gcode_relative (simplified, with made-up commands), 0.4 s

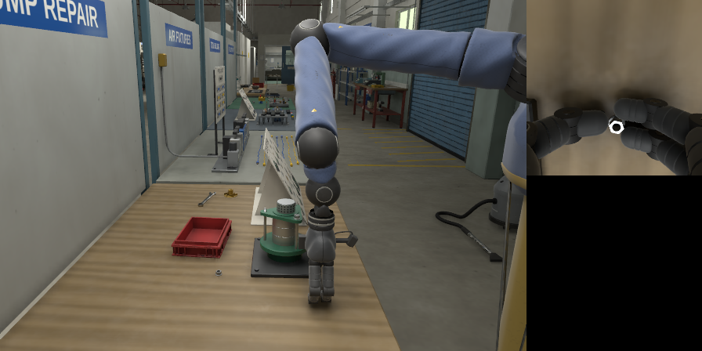R 341 -677 2, 1 0 -100, 95 31 1, 8, tips 0 -17 159, 15 9 159, -15 18 160. Base. Camera 1188 -518 540, -91 -32 -27, -33 94 1

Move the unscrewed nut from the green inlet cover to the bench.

G91 G1 X-0.2 Y-0.2 Z1.0 A0.0 B0.0 C0.0 S63.0
M100 (thumb) 0.0 -23.4 13.0
M100 (index) 0.0 30.6 16.9
M100 (middle) 0.0 29.6 17.7
